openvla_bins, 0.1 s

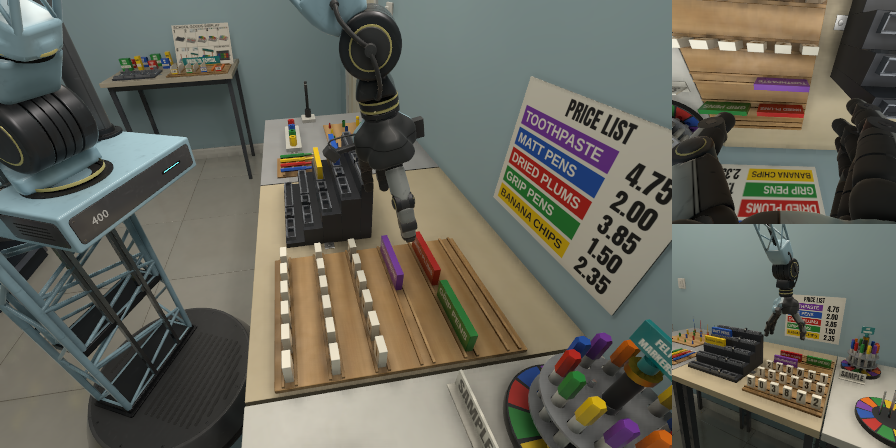R 110 -39 609, 23 75 62, -15 -61 78, 135, tips 0 -80 176, 30 91 178, 0 78 178, -30 90 178. Base. Camera 525, -3 -79 -61

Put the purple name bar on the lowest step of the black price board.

129 142 137 128 128 128 226 128 128 128 128 128 128 128 128 128 128 128 128 128 128 128
